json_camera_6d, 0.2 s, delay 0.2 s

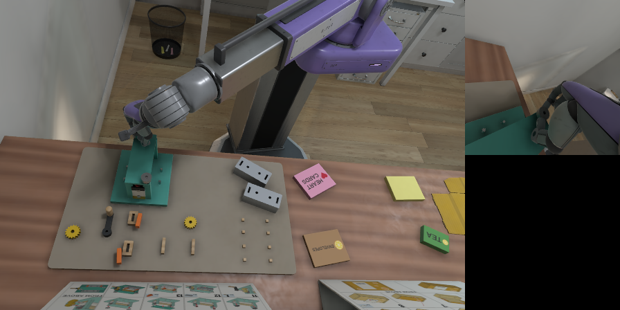R -238 -49 793, -18 58 80, -60 -71 38, 2, tips 17 31 104, 18 64 105, 7 33 70, -8 29 64, -17 31 57. Base. Camera 766, 18 -57 -81
{"arm": {"position": [-0.238, -0.049, 0.793], "rotation": [-0.782, 0.408, -0.471, -0.596, -0.709, 0.377], "gripper": 0.002, "thumb": [0.017, 0.031, 0.104], "index": [0.018, 0.064, 0.105], "middle": [0.007, 0.033, 0.070], "ring": [-0.008, 0.029, 0.064], "little": [-0.017, 0.031, 0.057]}, "base": [0.000, 0.000, 0.000]}

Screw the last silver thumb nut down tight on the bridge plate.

{"arm": {"position": [-0.239, -0.049, 0.791], "rotation": [-0.939, 0.146, -0.311, -0.293, -0.813, 0.503], "gripper": 0.000, "thumb": [0.017, 0.037, 0.101], "index": [0.019, 0.055, 0.101], "middle": [0.007, 0.033, 0.070], "ring": [-0.008, 0.029, 0.063], "little": [-0.016, 0.031, 0.057]}, "base": [0.000, 0.000, 0.000]}
